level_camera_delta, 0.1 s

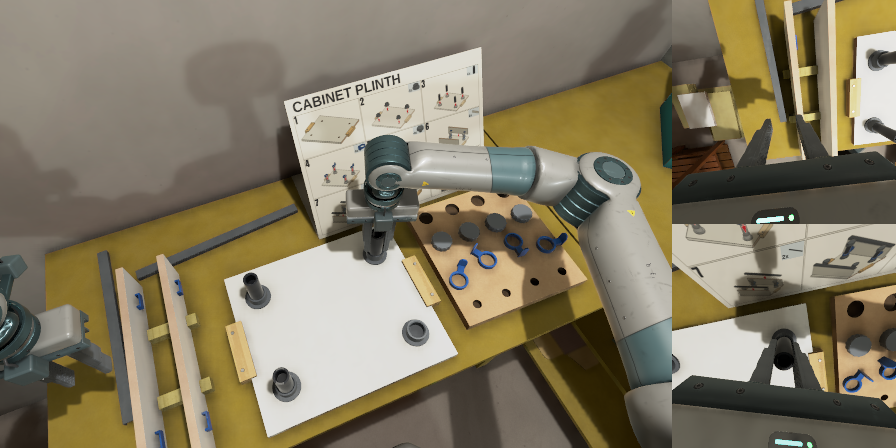R 77 756 434, 0 100 0, 100 0 4, 27. L -393 648 150, 0 100 0, 93 0 38, 44. Base. Camera 817, -1 84 54, 100 1 0

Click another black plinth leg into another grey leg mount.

R500500500500500501513 L500500500 B500500500
